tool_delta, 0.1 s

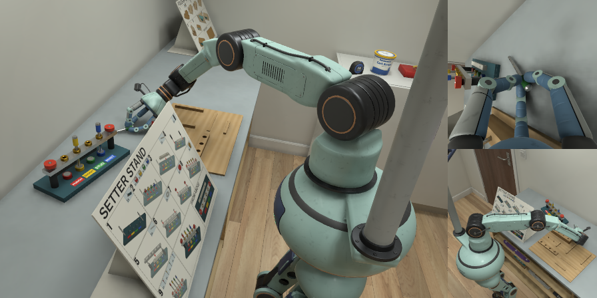R -262 669 1093, -66 59 -46, 50 81 33, 8, tips 0 -9 143, 13 4 145, -13 4 145. Base. Camera 688, 6 56 83, 99 -10 0

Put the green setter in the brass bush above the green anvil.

R500492494500500500492t500501499i491498496m509497496 B500500500
